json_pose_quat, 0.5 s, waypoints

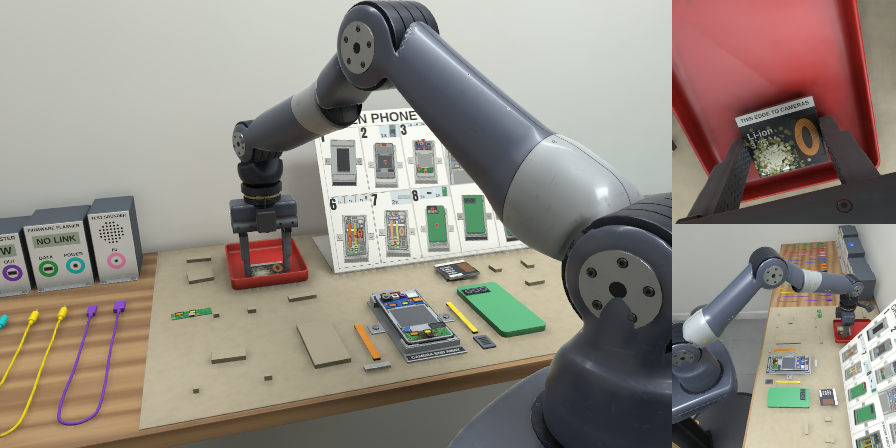R 681 -21 23, 0 0 -100, -47 -89 0, 59. Base. Camera -87 488 427, 71 -62 -34, -67 -74 -3
{"arm": {"position": [0.681, -0.021, 0.023], "rotation": [0.002, -0.971, 0.240, 0.001], "gripper": 0.059}, "base": [0.000, 0.000, 0.000]}

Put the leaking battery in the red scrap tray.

{"arm": {"position": [0.680, -0.022, 0.019], "gripper": 0.066}}
